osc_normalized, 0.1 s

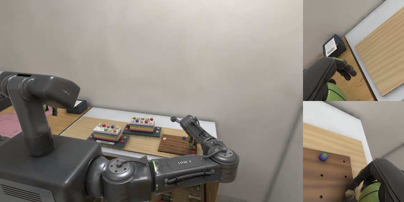R 551 -421 892, 1 1 -100, 86 -51 0, 6, tips 15 31 124, 16 60 125, 6 44 71, -10 41 63, -22 39 57. L 444 392 1012, 0 0 -100, -100 1 0, 69, tips 15 -5 124, 23 -89 125, 6 -88 125, -10 -40 66, -22 -39 60. Base. Camera -303 -392 1536, 88 22 -42, 24 -97 1

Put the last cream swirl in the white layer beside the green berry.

[-0.001, 0.002, 0.051, 0.000, 0.000, 0.000, 1.00, 0.000, 0.000, 0.000, 0.000, 0.000, 0.000, 0.000, 0.000, 0.000, 0.000, 0.000, 0.000, 0.000, 0.000, 0.000, 0.000, 0.000, 0.000, 0.000, 0.000, 0.000, -0.44, 0.000, 0.000, 0.000, 0.000, 0.000, 0.000, 0.000, 0.000, 0.000, 0.000, 0.000, 0.000, 0.000, 0.000, 0.000, 0.000, 0.000, 0.000]
